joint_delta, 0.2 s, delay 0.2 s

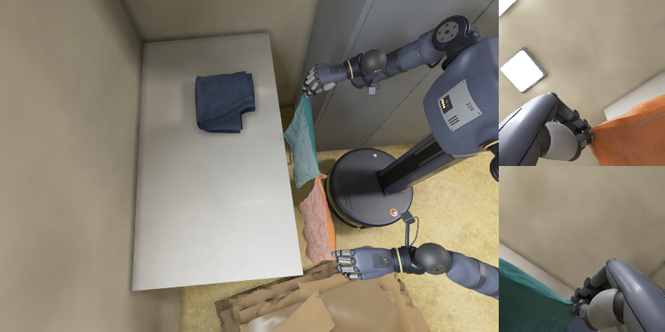R joints 33 14 -19 133 -1 -94 27, 552 -156 1194, 54 3 -84, 84 -4 54, 0, tips 14 38 124, 22 50 126, 3 48 125, -13 47 122, -28 49 109. L joints 72 84 -68 114 51 -36 46, 585 379 1194, 49 -8 -86, -86 5 -50, 0, tips 23 -44 123, 23 -56 127, 6 -42 121, -12 -47 122, -28 -49 109. Torso joints 794. Base. Camera 820 363 2025, -3 -33 -94, -99 15 -2

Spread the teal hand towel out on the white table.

R511497502500503489497501t507542475i496474487m502488493r500501500l500501500 L512501500500514492489500t499464477i496532484m499503498r500500500l500499500 T485 B500500500
